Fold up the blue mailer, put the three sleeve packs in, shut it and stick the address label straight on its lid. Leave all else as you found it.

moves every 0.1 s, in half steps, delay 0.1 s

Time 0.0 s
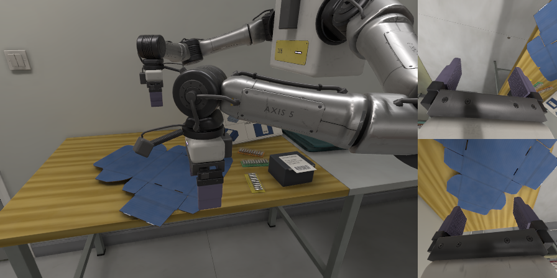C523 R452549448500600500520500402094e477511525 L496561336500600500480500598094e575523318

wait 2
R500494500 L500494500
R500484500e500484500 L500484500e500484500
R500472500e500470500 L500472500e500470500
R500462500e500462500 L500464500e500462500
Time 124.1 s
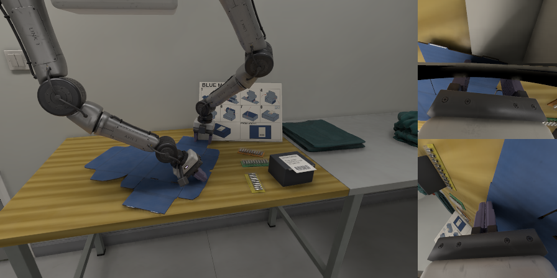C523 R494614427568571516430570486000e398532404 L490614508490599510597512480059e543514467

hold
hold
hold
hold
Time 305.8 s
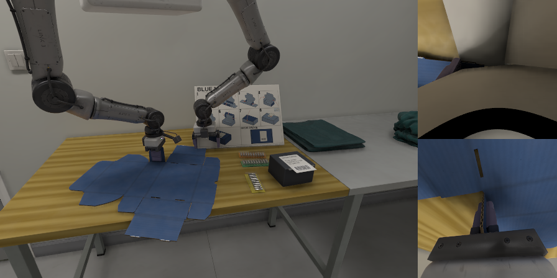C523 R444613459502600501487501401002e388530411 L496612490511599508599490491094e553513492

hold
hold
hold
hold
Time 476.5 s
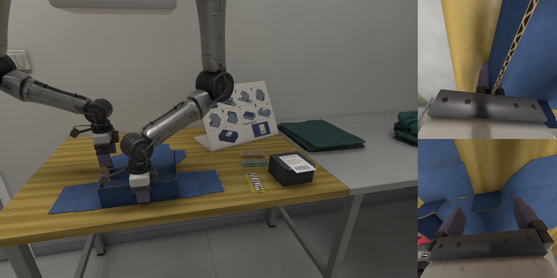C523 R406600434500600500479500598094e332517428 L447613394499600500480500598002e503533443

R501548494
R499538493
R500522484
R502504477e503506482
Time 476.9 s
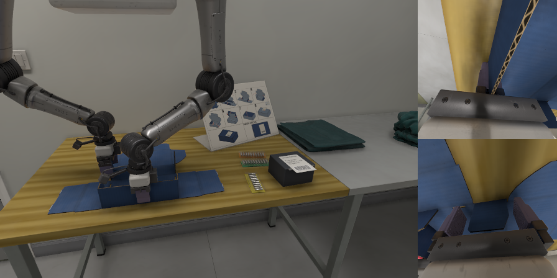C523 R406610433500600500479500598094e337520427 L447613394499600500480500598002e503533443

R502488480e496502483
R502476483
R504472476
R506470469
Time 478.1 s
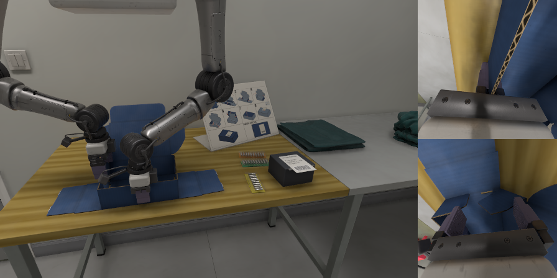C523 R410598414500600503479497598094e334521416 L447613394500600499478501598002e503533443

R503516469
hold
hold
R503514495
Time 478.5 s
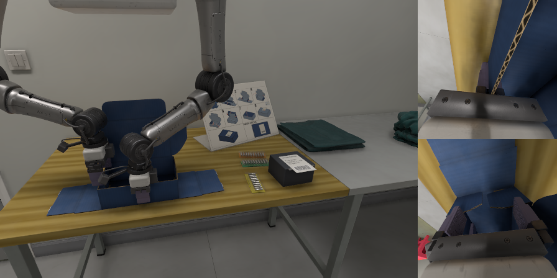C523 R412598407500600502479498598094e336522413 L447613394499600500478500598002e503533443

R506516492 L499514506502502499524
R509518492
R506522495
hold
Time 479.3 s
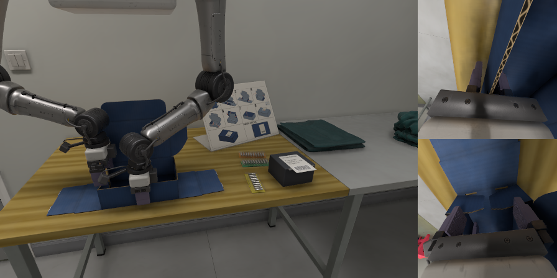C523 R413599406500600501479499598094e337523413 L447612394499600501479499598026e503533443

L516408494499504498474
L543432511500524500500
L573464528500544500500
L592486538500556500500
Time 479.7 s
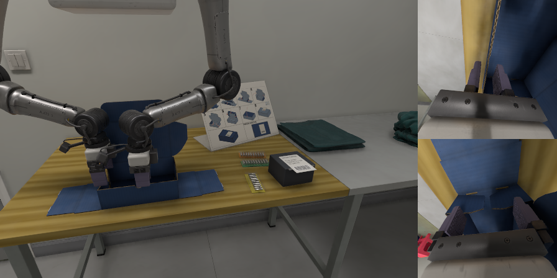C523 R413599406501600500479500598094e337523413 L451595394500600500486500599026e512532446

L594496541502560499500
L597500542502560499500
L597502542500560500500
L595508546500562500500
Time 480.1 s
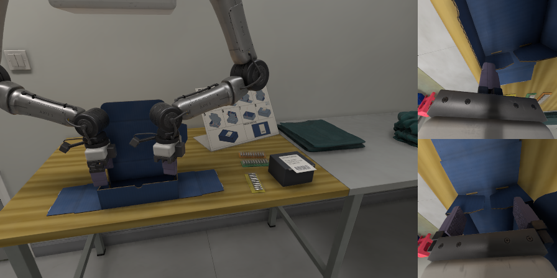C523 R413599406500600500479500598094e337523413 L471593403500600500530500595000e535524447

L592516548500562500500
L588526549500562500500
L585534549500560500500
L582542552500560500500
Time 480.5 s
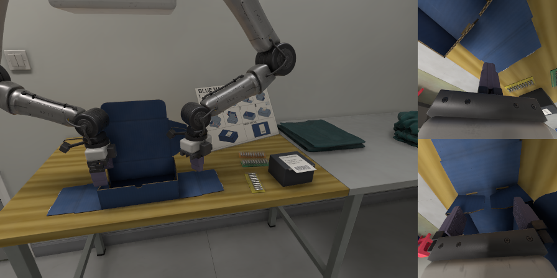C523 R413599406500600500479500598094e337523413 L490597413500600500570500571000e555512447

L576544551500558500500
L570542546500554500500
L560534541500546500500
L538520523500528500500
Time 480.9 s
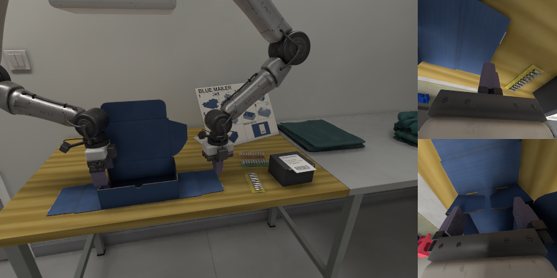C523 R413599406500600500479500598094e337523413 L507606424500600500594500534000e563504446

hold
hold
hold
hold
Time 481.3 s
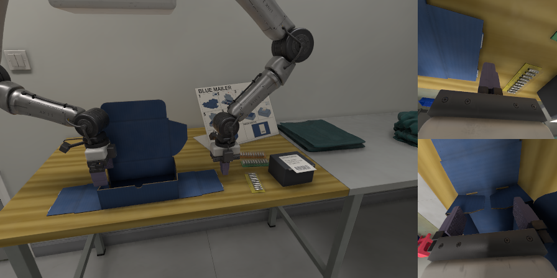C523 R413599406500600500479500598094e337523413 L512609427500600500597501522000e565503446

hold
L501500502
L501500504
hold
L501500502
hold
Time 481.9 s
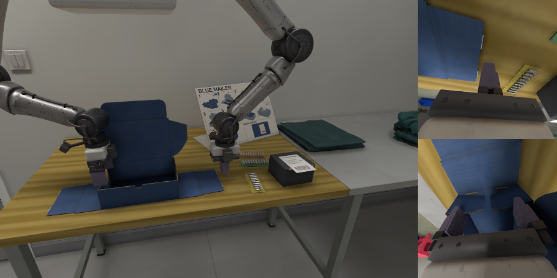C523 R413599406500600500479500598094e337523413 L511609428500600500597501523000e565503446

hold
L497524503502500499500
L495546504
L494540502
L496520501
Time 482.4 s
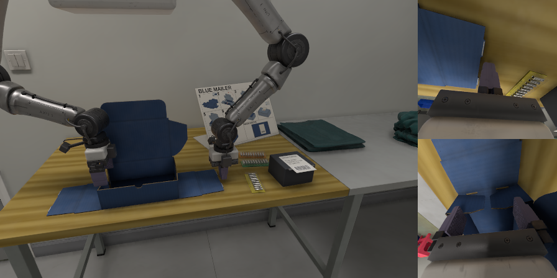C523 R413599406500600500479500598094e337523413 L510615428500600500597500523000e562506445

L487508497
L479498494
L476480494
L483456496
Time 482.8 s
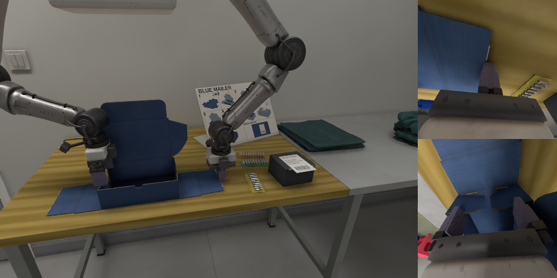C523 R413599406500600500479500598093e337523413 L509616428501600501597499523000e559509445

L474444493
L470448491
L486476496498500510500
L511504501496500517500
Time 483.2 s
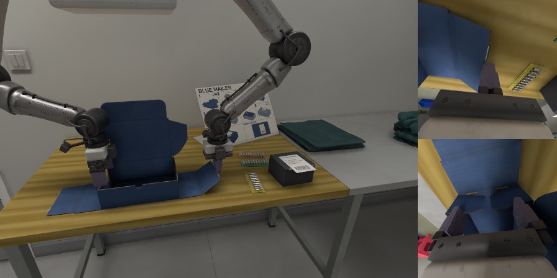C523 R413599406500600500479500598093e337523413 L505605427500600501597500522000e563505446

L528518505495498519500
L528522505495498519500
L519524505495500519500
L510528502495500519500
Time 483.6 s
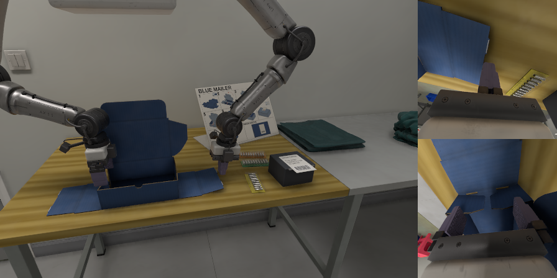C523 R413599406500600500479500598094e337523413 L510609428486599497596514523000e566501446

L503530500495500519500
L500528500495500519500
L487516497493500526500
L474500493491500533500
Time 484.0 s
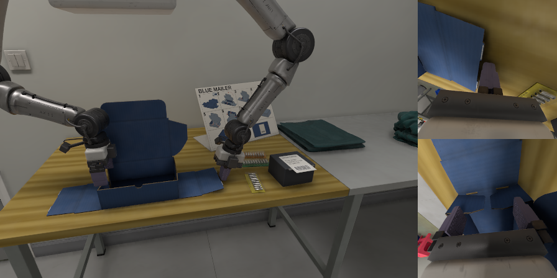C523 R413599406501600500479500598094e337523413 L510616428471595494593530522000e565502445

L467484491492500538500
L470472491491500539500
L463468489490500542500
L457470489490500542500
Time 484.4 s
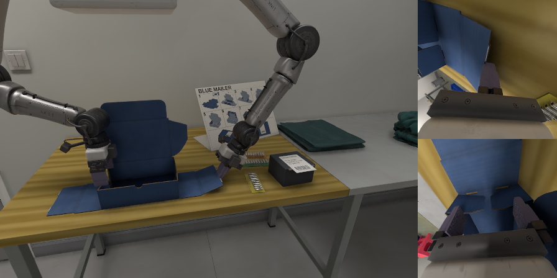C523 R414599406500600500479500598094e337523413 L506611427447584488582555518000e567501442

L464476491491498539500
L473482496492498535500
L473502496495500525500
L472522495497500513500
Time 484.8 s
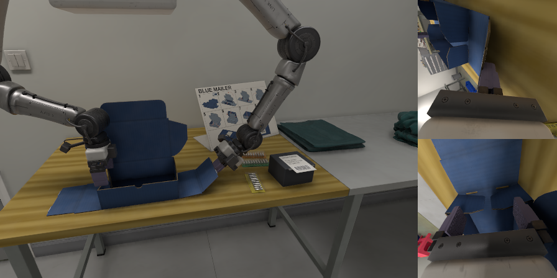C523 R414599406501600500479500598094e337523413 L499607425426565483563576515000e567502439

L466532494498500507500
L462532492500500503500
L482514497502500493500
L499490498503500485540
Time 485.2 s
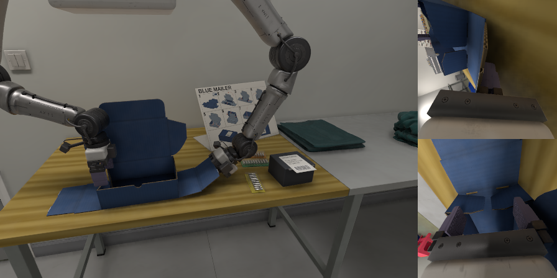C523 R414599406501600500479500598094e338523413 L494613424424562483561578514000e561508437

L493470498505500478540
L487458497507500468540
L485454497509500464540
L482452497509500464540e510482541
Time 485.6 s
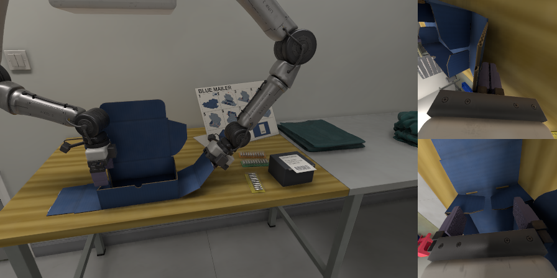C523 R414599406501600500479500598094e337523413 L492606424437577486575564517006e565504440

L475452495508500465540
L468452493508500465540
L458458490508500465536
L454466489509500464500
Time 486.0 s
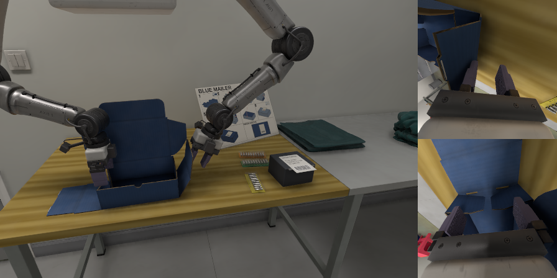C523 R413599406501600500479500598093e337523413 L486595422460591491589541520042e565502448

L450478490509500464500
L444486486508500465500
L440498485509500467500
L442508486507500471500
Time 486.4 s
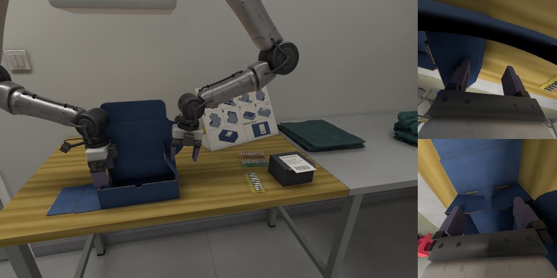C523 R414599406501600500479500598094e338523413 L475591420486599497596515522064e555512447

L460508489503500482500
hold
hold
hold
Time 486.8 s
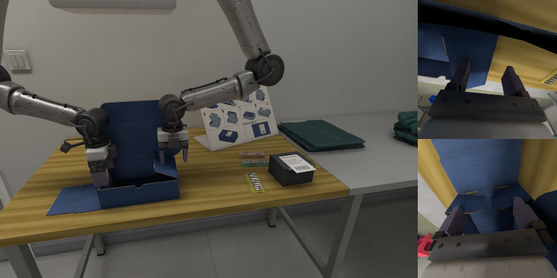C523 R414599406501600500479500598094e338523413 L468591418497600500597503522064e543520443

L486522499502500496500
L476542496502500493500
L485552497
L504554502500500497500
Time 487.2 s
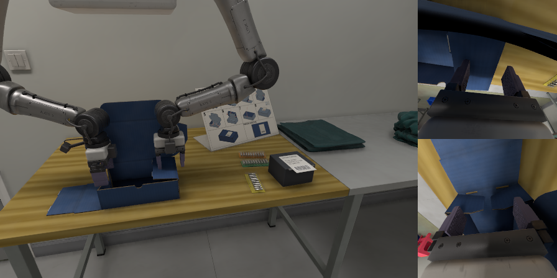C523 R414599406501600500479500598094e337523413 L465597418500600500597500522064e539523442

L513552503
L513548503500500500460
L508542501500500500460
L507536502500500500460
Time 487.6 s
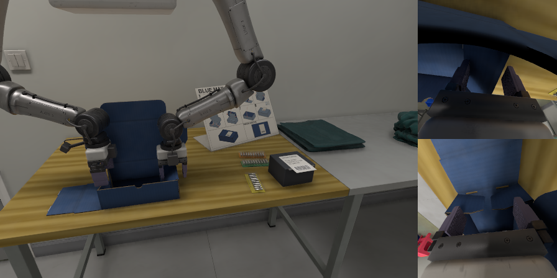C523 R414599406501600500479500598094e337523413 L467608418500600500597500523064e536524442

L504522502
L504512502
L507504502502500499460
L510500502502500499462
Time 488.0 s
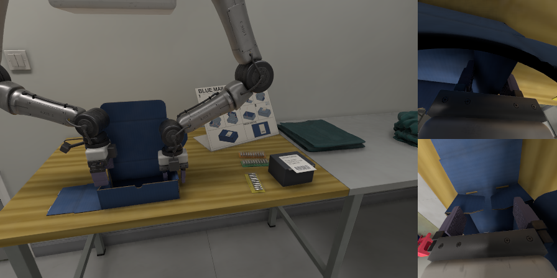C523 R414599406501600500479500598094e338523413 L468612418500600500597500522043e535525441

L510498502
L515498503
hold
hold
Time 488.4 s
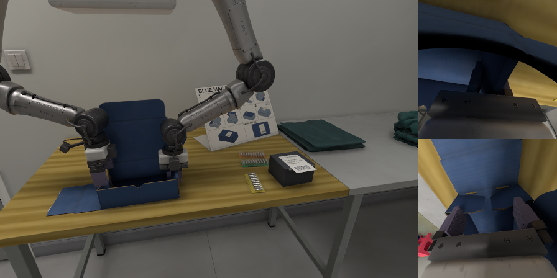C523 R413599406501600500479500598094e337523413 L468611418497600499597503522021e536524441

L513502503
hold
hold
hold
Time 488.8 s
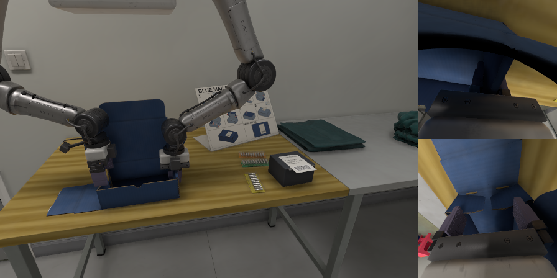C523 R413599406501600500479500598094e337523413 L468611418497600499598504522016e537524442

hold
hold
hold
L507502502502498493492
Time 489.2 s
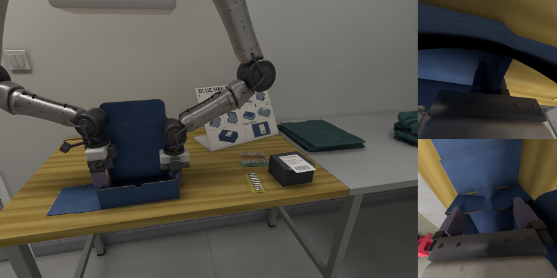C523 R414599406501600500479500598094e337523413 L468611418498600500598502522014e537524441

hold
hold
hold
hold
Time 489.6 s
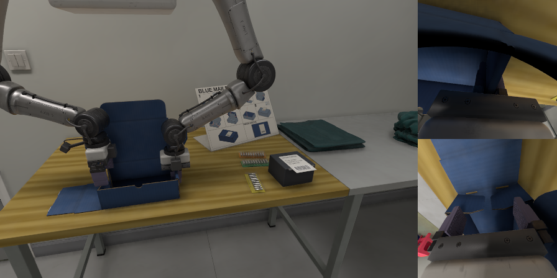C523 R414599406501600500479500598094e337523413 L469612419500600500598500522009e536524441

hold
hold
L500506500
L500512500
L500518500
